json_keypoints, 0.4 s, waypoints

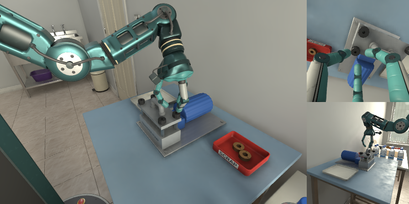R 494 305 166, 0 0 -100, -66 75 0, 37, tips 0 -26 153, 23 14 152, -23 13 152. Base. Camera 590 -107 435, -32 79 -52, 94 34 -6
{"arm": {"points": [493.8, 304.3, 285.6, 512.4, 283.6, 165.5, 474.8, 326.2, 165.7], "thumb": [0.0, -26.4, 152.6], "index": [23.4, 13.5, 152.5], "middle": [-23.1, 13.3, 151.9]}, "base": [0.0, 0.0, 0.000]}

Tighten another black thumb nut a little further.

{"arm": {"points": [467.5, 312.2, 305.9, 491.3, 297.6, 185.8, 443.1, 327.9, 186.0], "index": [23.2, 13.5, 153.0], "middle": [-24.0, 13.4, 151.4]}, "base": [-0.1, 0.0, 0.000]}
